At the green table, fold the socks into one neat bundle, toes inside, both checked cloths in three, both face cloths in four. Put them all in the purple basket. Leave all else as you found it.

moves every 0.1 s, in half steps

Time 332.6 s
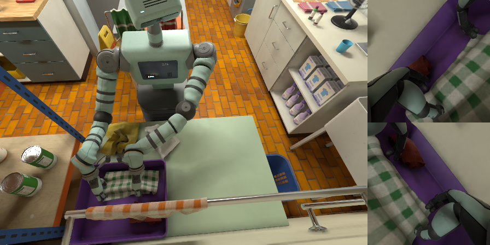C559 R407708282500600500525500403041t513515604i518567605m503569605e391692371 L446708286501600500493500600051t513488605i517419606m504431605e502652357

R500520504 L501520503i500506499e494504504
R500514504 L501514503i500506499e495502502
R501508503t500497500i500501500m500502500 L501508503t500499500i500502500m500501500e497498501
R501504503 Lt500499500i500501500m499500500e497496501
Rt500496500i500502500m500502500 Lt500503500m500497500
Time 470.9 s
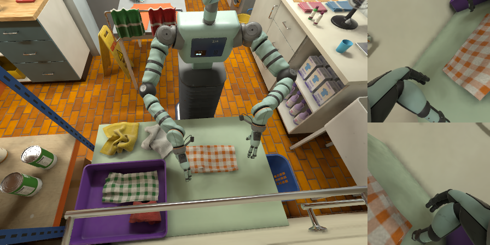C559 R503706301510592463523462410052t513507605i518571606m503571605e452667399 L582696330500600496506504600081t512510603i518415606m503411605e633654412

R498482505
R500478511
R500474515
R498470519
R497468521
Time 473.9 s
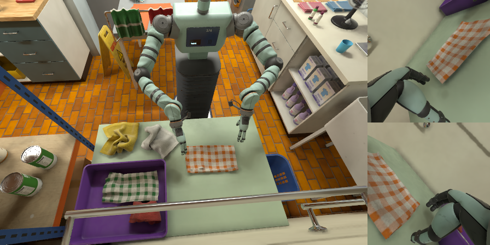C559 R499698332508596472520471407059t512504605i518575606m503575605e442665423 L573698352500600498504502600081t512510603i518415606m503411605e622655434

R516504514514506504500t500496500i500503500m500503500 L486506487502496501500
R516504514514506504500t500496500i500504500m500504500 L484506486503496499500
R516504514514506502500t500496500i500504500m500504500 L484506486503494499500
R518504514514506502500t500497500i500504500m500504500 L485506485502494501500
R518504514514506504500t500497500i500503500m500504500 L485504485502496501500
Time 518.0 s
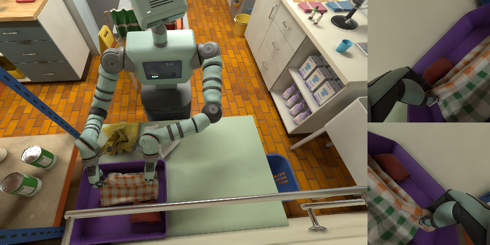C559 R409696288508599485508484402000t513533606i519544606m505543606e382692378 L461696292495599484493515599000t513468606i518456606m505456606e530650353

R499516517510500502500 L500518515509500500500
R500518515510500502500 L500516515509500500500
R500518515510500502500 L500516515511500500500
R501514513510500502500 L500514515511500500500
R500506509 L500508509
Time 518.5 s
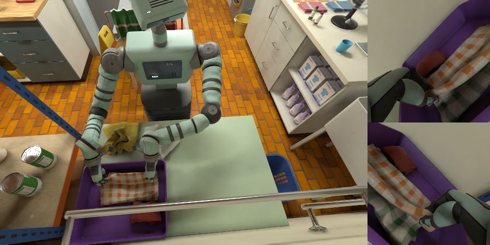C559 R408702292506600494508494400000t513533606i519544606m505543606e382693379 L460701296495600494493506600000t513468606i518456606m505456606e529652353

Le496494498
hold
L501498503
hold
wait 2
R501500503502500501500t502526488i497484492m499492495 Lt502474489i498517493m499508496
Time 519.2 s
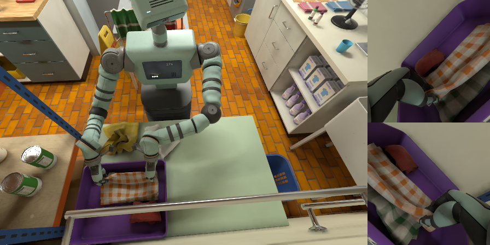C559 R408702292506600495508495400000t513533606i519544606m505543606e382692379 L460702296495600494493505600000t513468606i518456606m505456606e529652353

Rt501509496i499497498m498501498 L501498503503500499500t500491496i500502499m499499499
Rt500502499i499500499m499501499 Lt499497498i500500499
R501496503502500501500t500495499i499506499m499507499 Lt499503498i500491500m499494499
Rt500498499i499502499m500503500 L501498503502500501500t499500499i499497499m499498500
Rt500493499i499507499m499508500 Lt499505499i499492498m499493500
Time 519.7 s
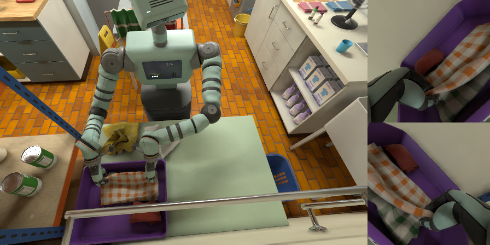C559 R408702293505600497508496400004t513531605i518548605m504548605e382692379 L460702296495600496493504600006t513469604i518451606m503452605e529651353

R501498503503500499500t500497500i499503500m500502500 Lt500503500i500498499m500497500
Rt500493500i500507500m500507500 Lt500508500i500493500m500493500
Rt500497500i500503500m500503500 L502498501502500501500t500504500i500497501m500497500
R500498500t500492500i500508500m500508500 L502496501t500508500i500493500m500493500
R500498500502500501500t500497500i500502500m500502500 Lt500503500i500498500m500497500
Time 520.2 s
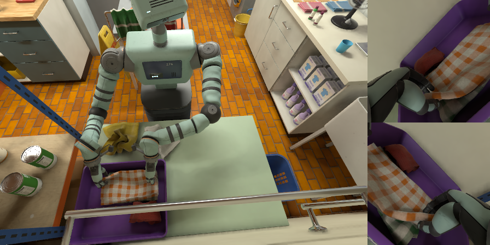C559 R408701293506600498508498400018t513524604i518555605m503555605e382692378 L460701296495600497493502600019t512477604i518445605m503445605e529651353

R501498503t500493500i500507500m500507500 L501498503501500498500t500507500i500493500m500493500
R501496503t500497500i500502500m500502500 L501498503t500502500i500498500m500498500
Rt500492500i500507500m500507500 Lt500507500i500493500m500493500
Rt500497500i500502500m500502500 L499496502502500501500t501503500i500498500m500498500
R502496501t500493500i500507500m500507500 Lt501508500i500493500m500493500
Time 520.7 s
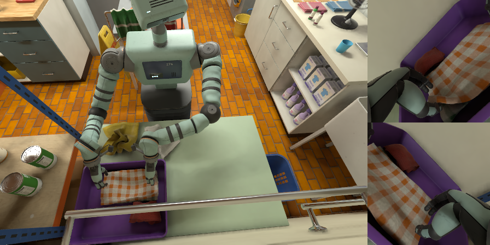C559 R408701293505600499508498400034t513516604i518562605m503562605e382691378 L460701296495600498493501600034t512484604i518437605m503437605e529651353

R502496501501500503500t500498500i500502500m500502500 L501498503t500502500i500498500m500498500
Rt500493500i500507500m500507500 L501498503t500507500i500493500m500493500
R501496503t500498500i500502500m500502500 L501496503t500502500i500498500m500498500
Rt500493500i500507500m500507500 L501496503501500498500t500507500i500493500m501493500
R501496503t500498500i500502500m500502500 L501496503t500502500i500498500m501499500
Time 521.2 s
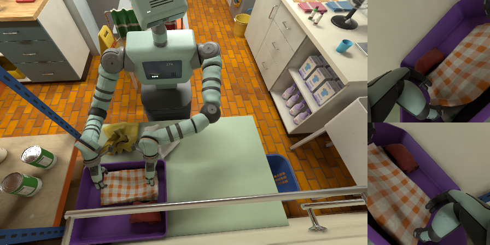C559 R408700293504600499508499400045t512510604i518568605m503569605e382691377 L460700297496600499493501600046t513490604i518431605m503431605e528650353

R501496503502500501500t500493500i500506500m500506500 Lt500507500i500493500m500494500
Rt500498500i500501500m500501500 L502496501t500502500i500499500m500499500
R502498501t500493500i500506500m500506500 L502496501t500507500i500494500m500493500
R502496501t500491500i500509500m500509500 Lt500508500i500492500m500491500
R501496503 L501496503t500508500
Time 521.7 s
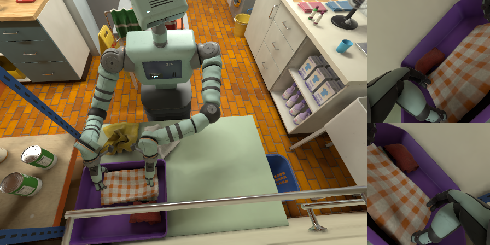C559 R408700292504600500508500400062t512502605i518577605m503576605e382690376 L460700296496600499493501600063t512498604i518423605m504423605e528650353

hold
hold
hold
hold
R501482503t501499500i500502500m500502500 L499484502t500501500i500498500m500499500
R502468501t501498500i500503500m500503500 L502468501t500502500i500497500m500498500
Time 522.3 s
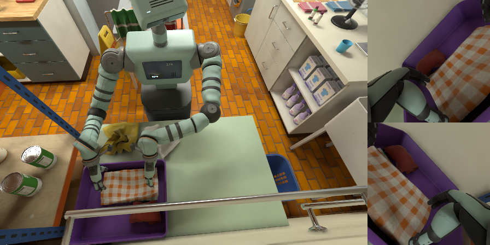C559 R408697293504600500508500400073t513496604i518583605m503582605e382690376 L460697296496600499493501600073t512504604i518418605m503418605e528649353

R502464501t500498500e505490483 L502464501m500498500
R502464501t500498500m500502500 L502466501t500502500i500498500m500498500
R503466499t500498500i500501500m500502500 L504468500t500502500m500498500
R504468500t500498500i500502500m500502500 L504468500503500499500i500498500m500497500
R506468501501500503500 L504468500t500501500
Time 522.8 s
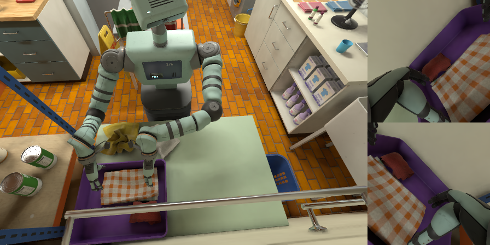C559 R409688292504600500508500400080t513493604i518586605m503586605e382687372 L461688296497600500493500600080t512507604i518414605m503414605e529645352

R507468499t500499500i500501500m500502500 L506468501501500498500t501501500i500499500m500498500
R511470500501500503500t500499500 L513470501501500498500
R513470499503500503500t500498500i500501500 L515470500503500499500t500502500i500499500m500499500
R515470500 L520470500503500497500m500499500
R518470499501500503500i500501500m500502500 L522472499i500499500m500498500
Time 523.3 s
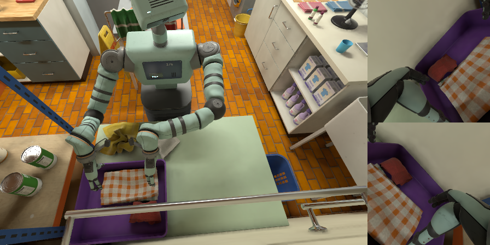C559 R412680291501600502508502400081t513491603i518588605m503587605e384682366 L465680295498600502493498600081t513509604i518413605m503413605e531640351

R522472501501500503500i500501500 L524472500503500499500
R522476501504500502500 L524474500503500497500
R513484499502500501500 L517484501
Li500499500
hold
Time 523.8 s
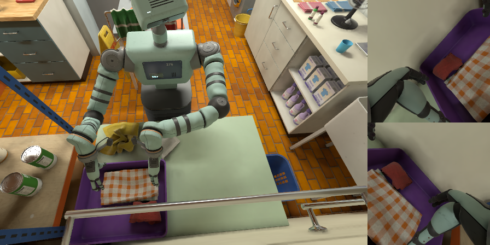C559 R415676291500600504508504400081t513491603i518588604m503589605e386678362 L469676295500600504493496600081t513509604i518412605m503411605e535637351

hold
B497500500
B489498500
B477497500
B465496500
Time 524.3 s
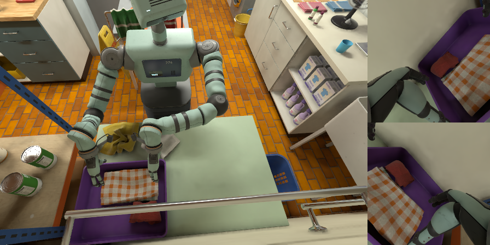C559 R414677297500600504508504400081t513491603i518588604m503589605e385678367 L468676301500600504493496600081t513509604i518412605m503411605e534637356

R499492513 B454494500
B447493500
B442492500
B439492500
L499500502 B438492500
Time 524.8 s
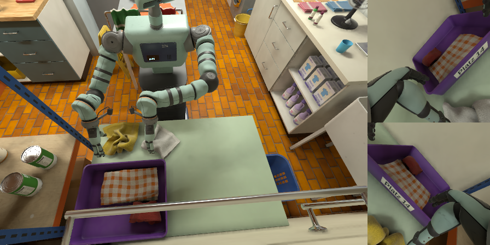C559 R407676329500600504508504400081t513491603i518588604m503589605e379678397 L461676333500600504493496600081t513509604i518412605m503411605e527637386

B441493500
B446493500
B453494500
B463495500
B474497500
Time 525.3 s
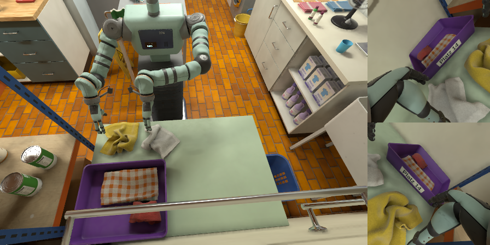C559 R402676355500600503508503400081t513491603i518588604m503589605e373678424 L456676359500600503493497600081t513509604i518412605m503411605e521637413

B486498500
hold
hold
hold
hold
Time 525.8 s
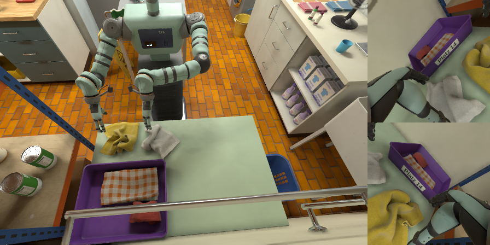C559 R402676356500600504508504400081t513491603i518588604m503589605e372678428 L455676360500600504493496600081t513509604i518412605m503411605e520637417

hold
R521498512 L523506502500508500500
R543502517 L545518496500516500500
R551504518 L554520496500518500500
R547504518 L554518498500520500500
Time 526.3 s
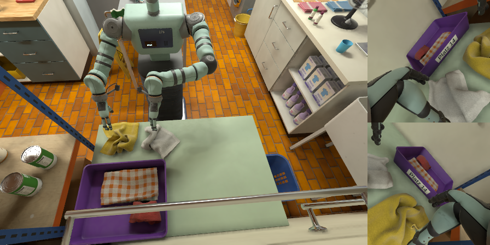C559 R410677360500600503508503400081t513491603i518588604m503589605e375679427 L465679360500600503504497600081t512509604i518412605m503411605e529640418

R544504519 L548518500502520501500
R542506519 L545518498502518501500
R540508518 L543520497500518500500
R540512518 L541520496500518500500
R538512517502500501500 L540520498500518500500
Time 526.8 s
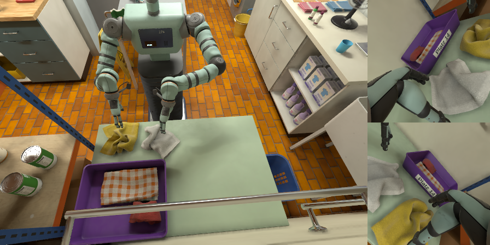C559 R422680364500600504508504400081t513491603i518588604m503589605e380682427 L477685358501600504522496597081t512509604i518412605m503411605e542646421

R537512516 L538520499500518500500
R535514515 L534520498502518501500
R535516515e524514504 L532520497502518501500
R533516515501500498500 L529520498500520500500
R531516514 L527520499500520500500
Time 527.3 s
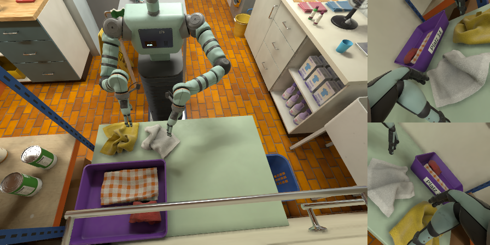C559 R431684368500600504508505400081t513491603i518588604m503589605e386685428 L486691357502600504540496591081t512509604i518412605m503411605e550650425

R528518515 L522520499500518500500
R527518514 L520518500500518500500
R527518514 L518520499500518500500
R526520511 L513520499500518500500
R524520511 L512522499500518500500
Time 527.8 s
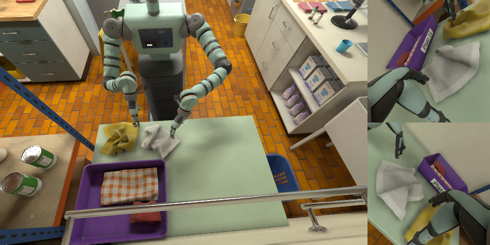C559 R439690371500600504508504400081t513491603i518588604m503589605e390688430 L491697356503600504556495583081t512509604i518412605m503411605e552654428

R521520512 L507522499500518500500
R519524511 L504522500500512500500
R521528512 L504524500500506500500
R521532512 L503524499
R519536511 L500524500500502500500
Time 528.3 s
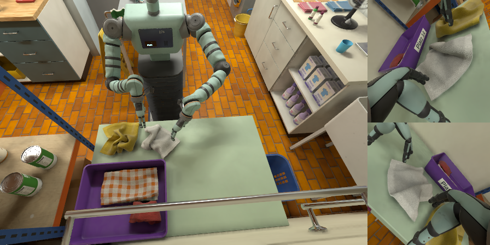C559 R445698373500600504508504400081t513491603i518588604m503589605e392691432 L492704356503600504563495578081t513509604i518412605m503411605e552658429

R517538510 L502526501500504500500
R516538509500500500500 L502524501
R510534507 L502518501500502500500
R505530504 L502516501500504500500
R503524503 L499512502
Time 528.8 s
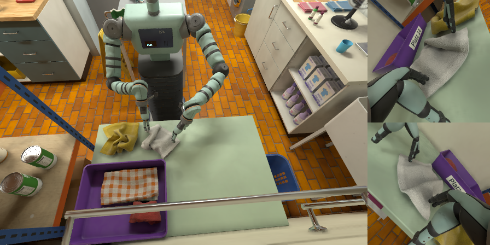C559 R448707375499600505508505400081t513491603i518588604m503589605e391693435 L493710355503600504565495576081t512509604i518412605m503411605e550661429

R501518503 L499510502
R499516502 L499508502
R499516502 L499508502
R499514502
R499510502 L499504502
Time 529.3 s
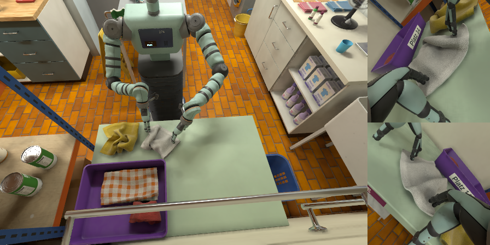C559 R448712375499600504508505400081t513491603i518589604m503589605e390694437 L492712355503600504565495576081t513509604i518412605m503411605e550662429

R499506502
hold
Ri500498501m501499500
Lm500501500
L501502503
Ri499497501 L504502511501496498500
R501500503 L505500518501490498500i499498499
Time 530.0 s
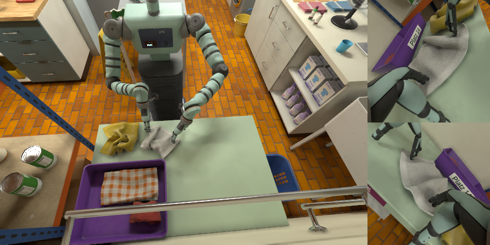C559 R448712375500600504508504400081t513491603i518589604m503589605e390694437 L493712356503600503564496577081t512509604i518412605m503411605e551662430

R500500504 L508500521500490500500
R499500506 L507500523500490500500
R501500507 L507500525503490499500i500498499
Ri499497501 L507500525503488499500m501502501
R501500507 L507500525500486500500i501497499
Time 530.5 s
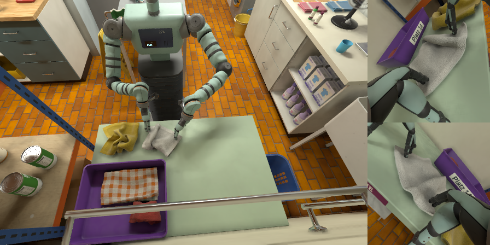C559 R448712376500600504508504400081t513491603i518589604m503588605e390695437 L495712362502600504556496583081t512509604i517414605m503410605e556663433

R500500509 L506502527500486500500
R502502510 L508502527503484499500i501498500
R502502510 L507500529503482499500
R501500512i500498501 L508502532501484498500m499503501
R503500512 L508502532500484500500
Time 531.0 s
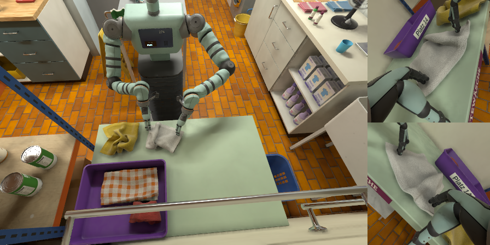C559 R449712378500600504508504400081t513491603i517588605m503589605e390696438 L496712369502600503543496590081t512509604i518412605m504410605e561663437

R503502512 L508502532502484501500
R502502514 L506502531503484499500
R502500514e499500502 L506502531503484499500m500503500
R503500512i500499500 L506502531503482499500
R501500512 L504502530503482499500
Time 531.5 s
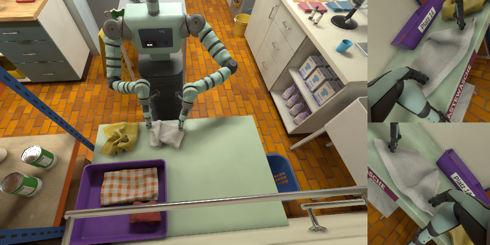C559 R450712381500600504508504400081t513491603i518587605m503589605e390697440 L498711377501600504527496596081t512509604i518412604m504412605e565664441

R501500513 L502502529503484499500
R502500514 L503502528500486500500
R502502514 L504502526500488500500
R501500513 L504502526503488499500
R501500512i500499500 L502502525503488499500
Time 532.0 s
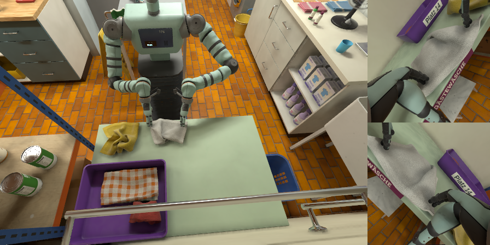C559 R450712384500600504508504400081t513491603i518588604m504589605e391698442 L499712384500600504514496599081t512509604i518412604m504412605e567666444

R503500512i500499500 L500502524503488499500
R504500515i500500499m500500501 L502502525500488500500
R502500516 L502502525500488500500e504498502
R502500516 L500502524503488499500
R502502514i500496502m500499500 L501500522503488499500
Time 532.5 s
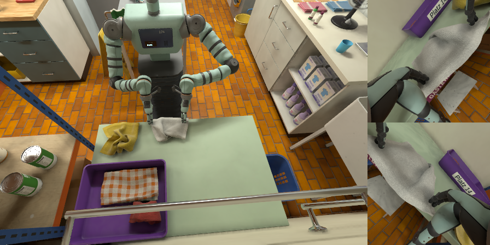C559 R451712388500600504508504400081t513491603i518588603m504589606e392700444 L500712390500600504503496600081t512509604i518412605m504411605e568666445

R502500514i499493503 L501502522503488499500
R503500517i499492503 L501502522502488501500m499502501
R503502517 L500500520500488500500
L499502513
R498500504
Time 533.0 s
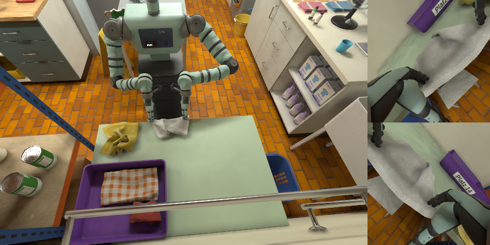C559 R452712391500600504508504400081t513491603i517583606m503588606e393701446 L500711395500600504493496600081t512509604i518412605m503411605e568667445

Ri500497500
L499500502
Ri500499500m500500499
Lm500502500
Ri500499500 Li499500500
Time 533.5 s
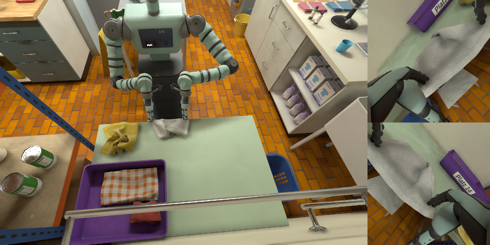C559 R452712391500600504508504400080t513491604i517581606m503588605e393701446 L500711395500600504493496600081t512509604i518412605m503412605e568667445

Rt500499500m500501500
hold
Ri500499500
Ri500498501 Li500499499
Ri500497501 Lm501501500
R501504503496500498500 L501504503497500501500
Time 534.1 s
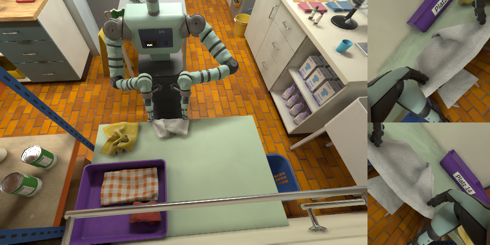C559 R452712391500600504508504400081t513490603i517579607m503589605e393701446 L500712395500600504493496600081t512509604i517412604m503412605e568667445

R499508506486500496500i500498500 L502508505487500501500i501499500
R497510507477500497500i501499500e457496507 L503512508478500501500
R497512507476500496500 L503512508476500500500
R498512505476500494500 L504512506476500500500
R498512504476500494500 L504514506473500501500m499501501
